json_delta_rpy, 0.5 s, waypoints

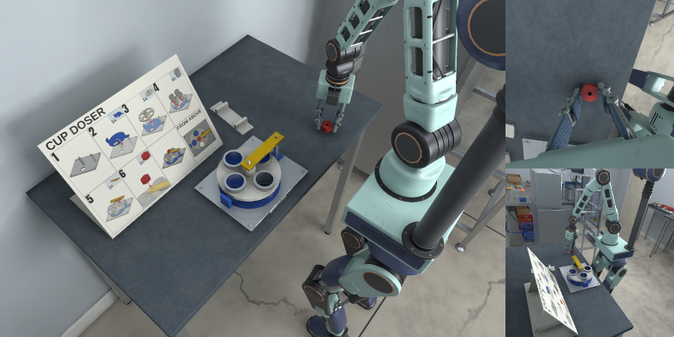R 320 -120 31, 0 0 -100, -90 -43 0, 36. Base. Camera -51 682 959, 38 -45 -81, -77 -64 0

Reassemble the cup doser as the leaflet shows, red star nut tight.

{"arm": {"position": {"x": -0.9, "y": 60.0, "z": 66.1}, "rotation": {"roll": 4.9, "pitch": 2.3, "yaw": 15.7}, "grip": 0.00}}
